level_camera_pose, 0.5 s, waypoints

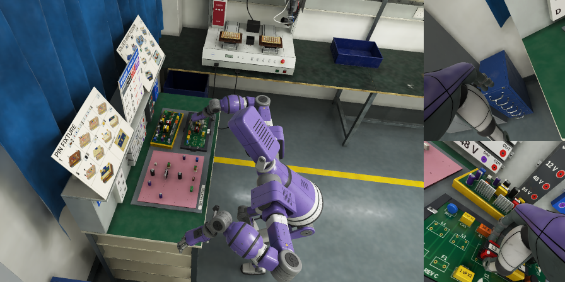R -19 1413 1411, 0 100 0, -99 0 11, 28, tips 15 24 124, 23 67 125, 6 67 125, -10 42 56. L -7 1283 572, 0 100 0, 98 0 19, 96, tips 15 12 123, 21 -106 124, 4 -106 125, -13 -107 122. Base. Camera 1480, 4 73 68, 100 -6 0
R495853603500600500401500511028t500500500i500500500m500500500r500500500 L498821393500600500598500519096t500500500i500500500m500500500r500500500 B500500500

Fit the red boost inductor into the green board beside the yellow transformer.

R495856603499600499400499510013t501511498i499495499m501495499r500499501
